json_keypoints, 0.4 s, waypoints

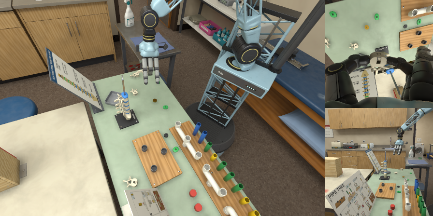R 536 -360 329, 9 10 -99, 63 76 14, 40, tips 0 -34 158, 30 108 170, 0 29 160, -30 98 175. Base. Camera 1106 129 934, -53 -34 -78, -62 78 8
{"arm": {"points": [524.8, -371.5, 447.8, 517.2, -382.4, 324.9, 554.9, -337.0, 333.0], "thumb": [0.0, -34.3, 157.7], "index": [30.3, 108.1, 170.2], "middle": [0.0, 28.5, 159.9], "ring": [-30.3, 98.1, 175.4]}, "base": [0.0, 0.0, 0.000]}

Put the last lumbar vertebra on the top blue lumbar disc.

{"arm": {"points": [651.4, -393.4, 548.3, 649.9, -398.6, 426.3, 670.6, -359.0, 432.7], "thumb": [0.0, -29.7, 155.8], "index": [30.3, 108.8, 169.6], "middle": [0.0, 21.7, 157.8], "ring": [-30.3, 98.0, 175.5]}, "base": [0.0, -0.1, 0.000]}
